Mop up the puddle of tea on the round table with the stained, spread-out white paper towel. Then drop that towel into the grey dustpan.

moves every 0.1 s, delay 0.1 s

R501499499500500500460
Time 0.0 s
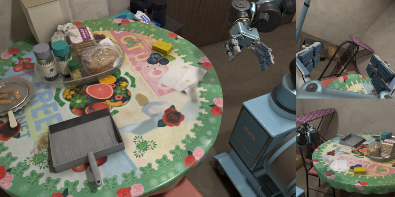C548 R587634411497512401407463498120

R498501502501502499460
R494504506502504497460
R489506512504507495460
R485508517505511493463
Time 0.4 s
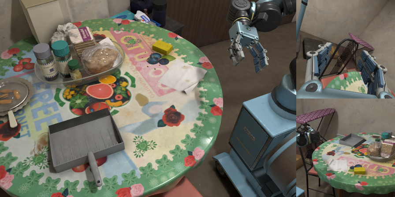C548 R585635413493514401406466501071

R482511521506513491500
R480512523506514490500
R479513524507515490500
R480513525507515490500
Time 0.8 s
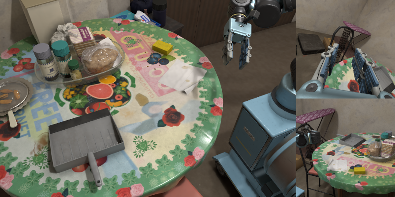C548 R577640423478524406404478517045

R480513525507515490500
R479513525508515490500
R479513525508515490500
R479512525507515490500
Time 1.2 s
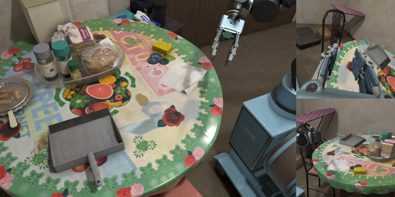C548 R567647436462540417408491538045

R480512525507515490500
R480513525508515490500
R479513525508515490500
R479513526507516490500
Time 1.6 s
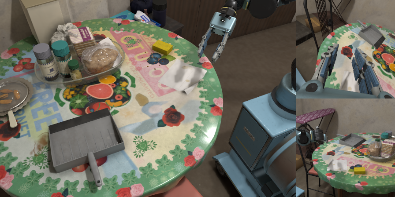C548 R559652446453552429416498554045

R480514525507516490500
R481515524508515490500
R482518523508515490500
R483521522508515490500
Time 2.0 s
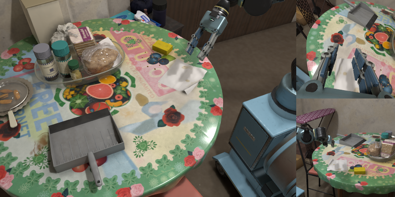C548 R549660458448568448432504573045

R485524519507515490500
R486527517507515490500
R489529514508515490500
R491531511508515489500
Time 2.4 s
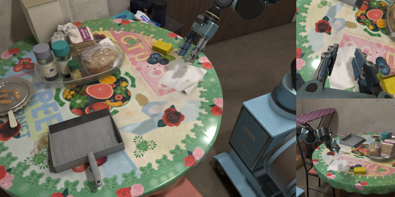C548 R544670466449578464448505585045

R494532509507515489500
R496533506507515490500
R498531503507514491500
R500528501506511492500
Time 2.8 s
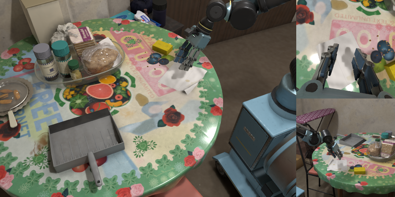C548 R541685469456588483468503595045

R500522500504507494500
R500515499502503497500
R501509498501501499500
hold
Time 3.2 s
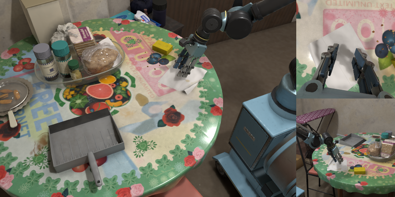C548 R541694470461592491477500597045

hold
hold
hold
hold
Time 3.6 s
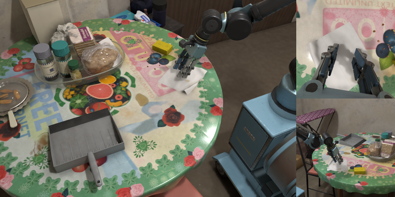C548 R541694470461592491477500597045

R500498498
hold
hold
hold
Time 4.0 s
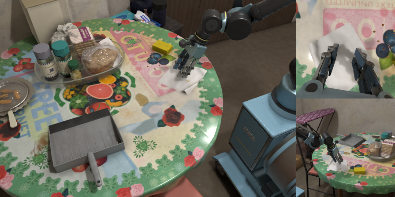C548 R541694469461592491477500597045

R501501499
R501503499
R500504499
R500505499
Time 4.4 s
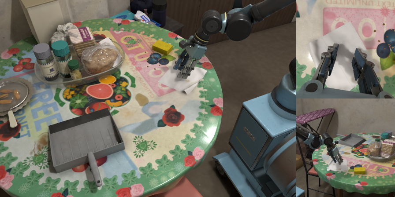C548 R541695469461592491477500597045

R500505499
R500505499
R500505499
R500505499
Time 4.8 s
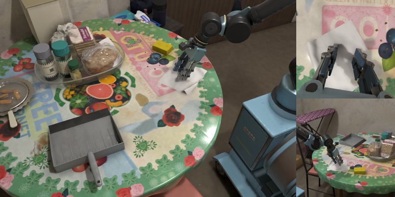C548 R541698469461592491477500597045

R500504499
R500499499
hold
hold
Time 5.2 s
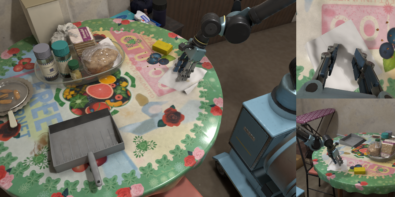C548 R541698469462592491477500597045

hold
hold
hold
R500500499
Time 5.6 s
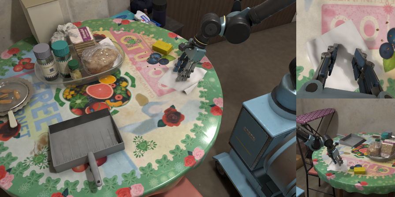C548 R541698469461592491477500597045

R500501499
hold
R500501499
hold
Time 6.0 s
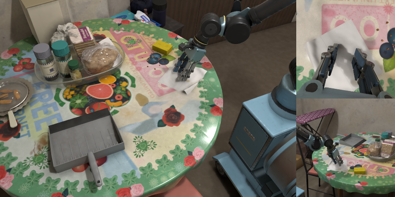C548 R541698469462592491477500597045

hold
R500501499500500500490
R500501499500500500490
R500502499501500501490
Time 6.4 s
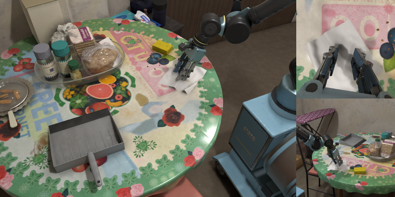C548 R541698469462592490477501597035

R500502499501500501490
R500501499501500500490
R500501500501500500490
R500501500501500500490
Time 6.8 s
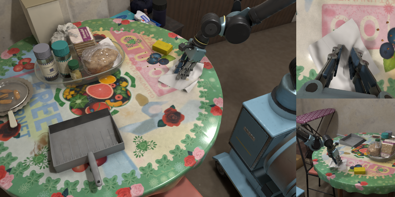C548 R541698469462592491477500597022

R500501499500500500492
R500501499500500501492
hold
R500501499501500500495
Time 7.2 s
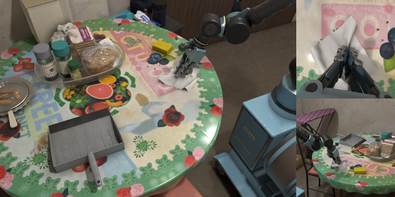C548 R541699469461592491477500597005

hold
R500500499500500500500
R500501499
hold
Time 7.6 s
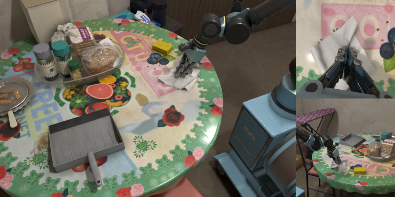C548 R541699469461592491477500597002

hold
hold
hold
hold
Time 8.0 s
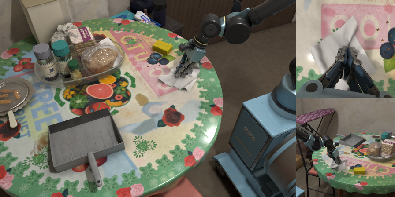C548 R541699469462592491477500597002

R500490499500499500500
R499479498500498500500
R498466497500497501500
R495458494500496501500
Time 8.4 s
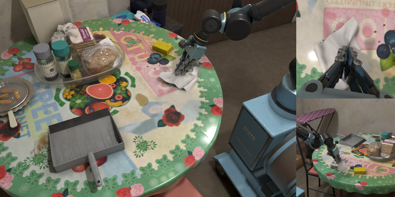C548 R540691469462592490475500597002

R487458485500495501500
R477465474500494502500
R468480465499494502500
R463493460499494501500
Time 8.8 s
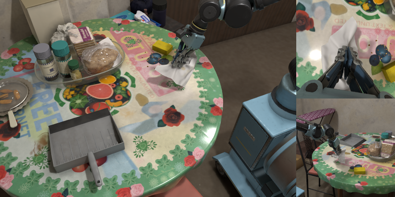C548 R532677460461591487467500594002

R461501458499494501500
R462502458499494502500
R465502462499495502500
R470502467499496501500
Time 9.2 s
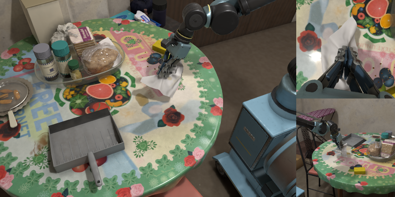C548 R518677445461591484460499592002

R477502475499496501500
R484501482
R492500490
hold
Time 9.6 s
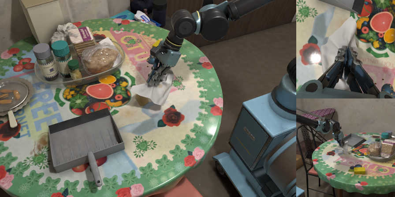C548 R509678436461590482457500590002

hold
R501499499500499500500
hold
hold
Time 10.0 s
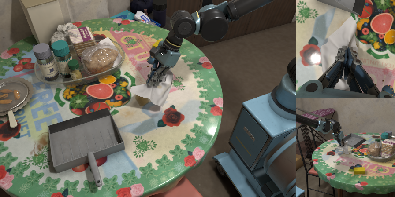C548 R509678435461590481456500590002

R500500499
R500501499
R500510499
R501520499
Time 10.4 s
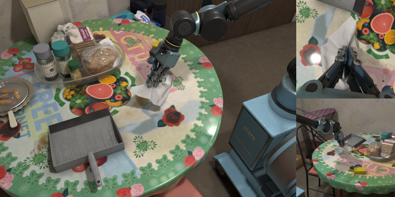C548 R509679435461590481456500590002

R501529499
R500533499
R500530499
R501524499
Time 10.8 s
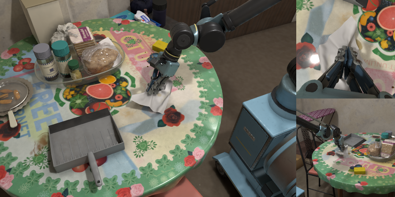C548 R509692435461590481456500590002

R501517499
R500511501
R498506509
R494502517
